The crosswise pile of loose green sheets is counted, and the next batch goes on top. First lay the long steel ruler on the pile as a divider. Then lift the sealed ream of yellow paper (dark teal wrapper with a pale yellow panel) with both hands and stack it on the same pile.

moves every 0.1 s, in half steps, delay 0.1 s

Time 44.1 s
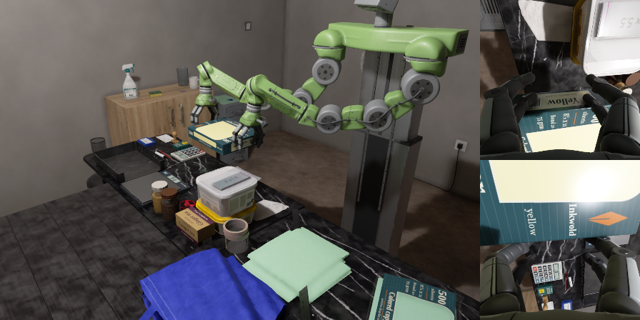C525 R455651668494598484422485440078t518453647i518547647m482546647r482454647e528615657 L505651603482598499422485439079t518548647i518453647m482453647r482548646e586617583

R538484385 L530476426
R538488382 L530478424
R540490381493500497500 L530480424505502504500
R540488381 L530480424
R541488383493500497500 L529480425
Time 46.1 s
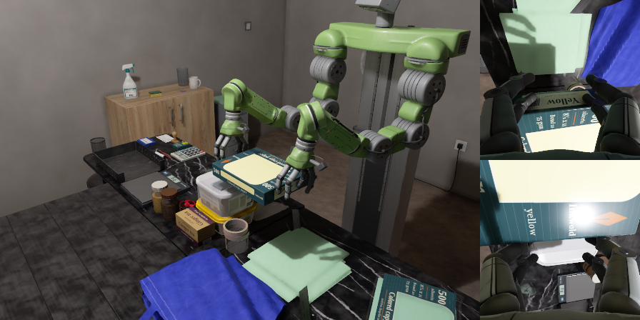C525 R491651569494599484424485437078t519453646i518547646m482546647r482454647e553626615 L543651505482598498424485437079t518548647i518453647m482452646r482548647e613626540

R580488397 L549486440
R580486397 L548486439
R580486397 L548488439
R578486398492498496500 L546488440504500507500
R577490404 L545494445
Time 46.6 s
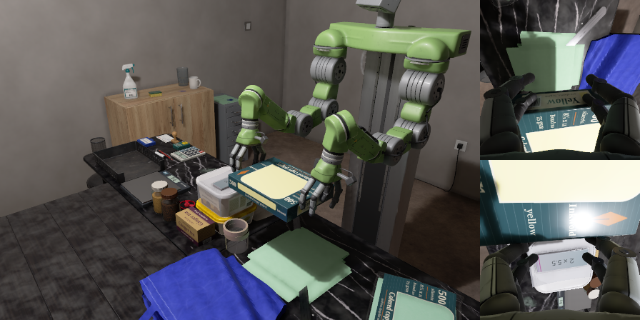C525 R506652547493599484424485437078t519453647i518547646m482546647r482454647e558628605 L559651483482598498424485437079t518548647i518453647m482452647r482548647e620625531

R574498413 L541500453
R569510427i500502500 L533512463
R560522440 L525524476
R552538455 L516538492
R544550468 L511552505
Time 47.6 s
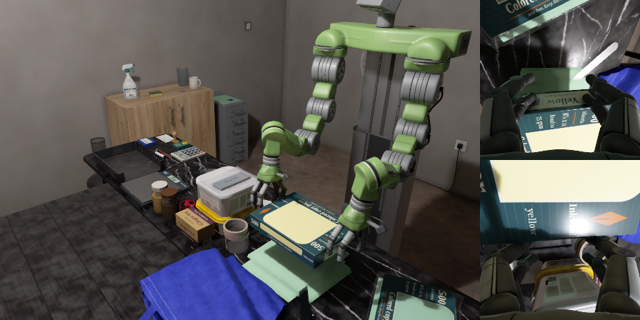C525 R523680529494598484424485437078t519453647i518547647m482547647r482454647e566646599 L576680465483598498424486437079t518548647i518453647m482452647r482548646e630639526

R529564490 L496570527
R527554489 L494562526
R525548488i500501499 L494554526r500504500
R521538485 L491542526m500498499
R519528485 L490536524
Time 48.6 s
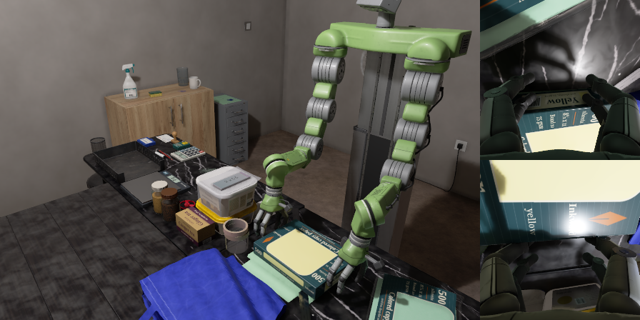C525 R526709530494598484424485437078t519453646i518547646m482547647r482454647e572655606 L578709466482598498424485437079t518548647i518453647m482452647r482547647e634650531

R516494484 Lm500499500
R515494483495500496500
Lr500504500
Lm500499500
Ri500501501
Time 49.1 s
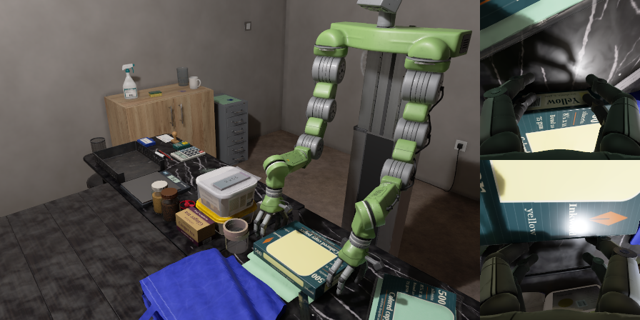C525 R526709530494598483424484437078t518453646i518547646m482547647r482454647e572655606 L578709466481598498424484437079t518548647i518453647m482452646r482548647e634650531

L487500521
R513494487 L489500520
R508494490i500501500 L492500513
R502496496 L499498506
R496494501t503501500 L503494498
R490490507i500501500 L509490492
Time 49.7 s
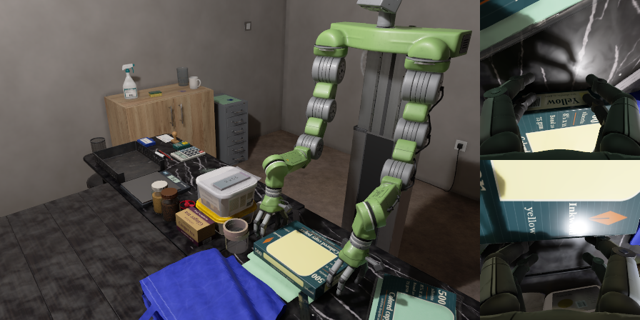C525 R526710530495598482424484437078t520453647i518547647m482547647r482454647e571655606 L579710466481598500424485437079t518548647i518453647m482452646r482548647e634649530

R488476511 L511476488
R490462514t499501500i500499500 L511460488m500501500r500499500
R492444513t497499500 L509442492r500497500
R494430509 L508430497
R497422507 L506422498
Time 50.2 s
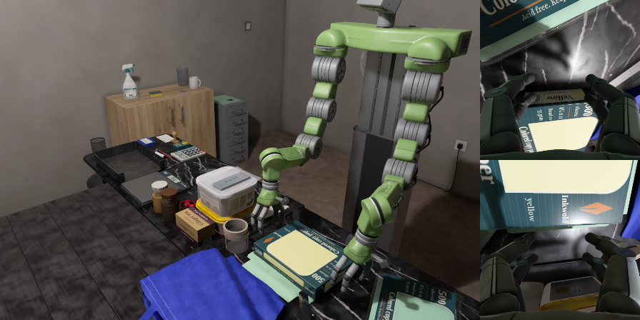C525 R523700533495598481424484437077t520454647i518547647m482547647r482453647e570654606 L581700463480598500424485437079t518548647i518453647m482452646r482550647e634647528

R497422507 L503420498
R497426507 L503424498r500499500
R496432505 L503430498
R498450504 L503450498
R499476503 L502476499
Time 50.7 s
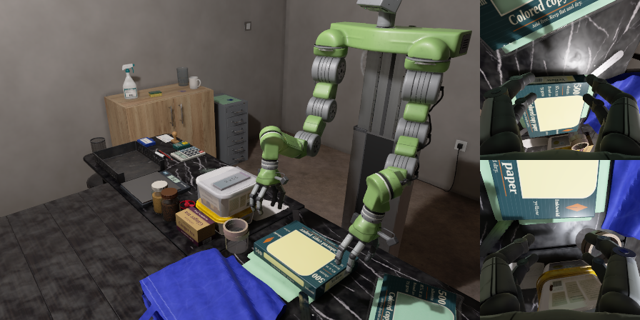C525 R522682534495598481424484437078t519453647i518547647m482547647r482453647e567650604 L582682462480598500424485437079t518548647i518453647m482452646r482548647e633641525

hold
hold
hold
hold
L501498504
R499498506 L499498506
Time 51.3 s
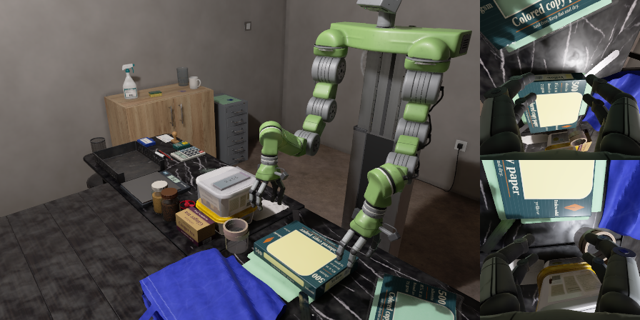C525 R522679534495598481424484437078t519453647i518547647m482547647r482453647e567649603 L582680462480598501424485437079t518548647i518453647m482452646r482548647e633640525

L499498506
hold
R499500503
hold
hold
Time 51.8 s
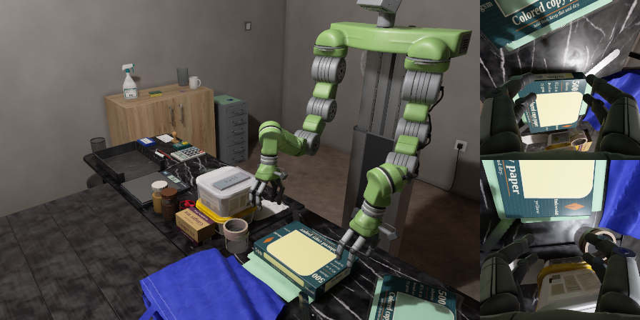C525 R522680534495598481424484437078t519453647i518547647m482547647r482453647e567649603 L582680462481598501424485437079t518548647i518453647m482452646r482548647e633640525

hold
hold
hold
hold
hold
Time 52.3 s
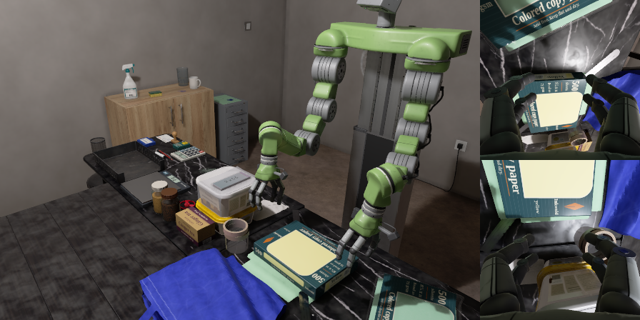C525 R522680534495598481424484437078t519453647i518547647m482547647r482453647e567649603 L582680462480598501424485437079t518548647i518453647m482452646r482548647e633640525

hold
hold
hold
hold
hold
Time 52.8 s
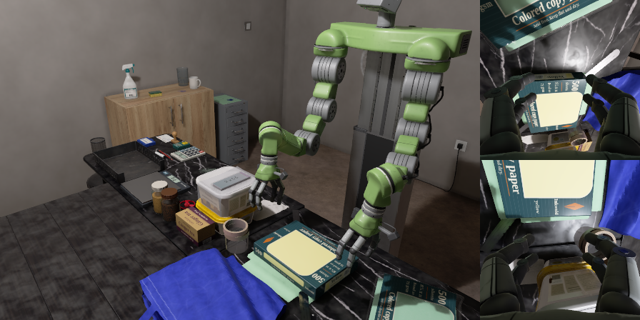C525 R522680534495598481424484437078t519453647i518547647m482547647r482453647e567649603 L582680462480598501424485437079t518548647i518453647m482452646r482548647e633640525

done
